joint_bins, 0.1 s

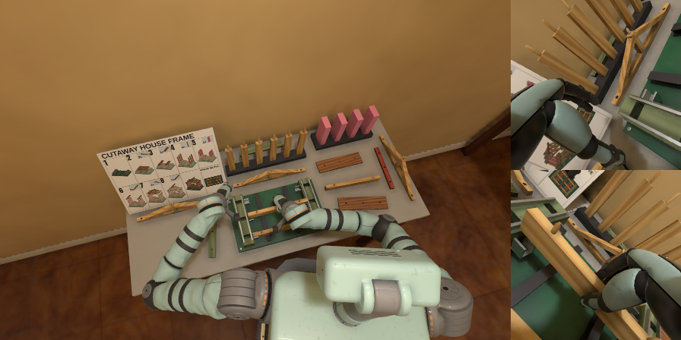R joints 57 4 -69 99 49 -104 98, 364 156 90, -3 4 -100, 89 46 0, 8, tips 13 31 106, 17 52 106, 2 51 106. L joints -7 56 6 134 67 -88 55, 371 349 128, 0 0 -100, -100 5 0, 67, tips 12 0 105, 18 -79 105, 3 -79 105. Torso joints 252. Base. Camera 22 189 1175, 42 6 -91, 10 -99 -2

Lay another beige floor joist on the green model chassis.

127 128 126 127 126 131 127 0 128 128 128 128 128 128 128 128 128 128 128 128 128 128 128 128 211 128 128 128 128 128 128 128 128 128 128 128 128 128
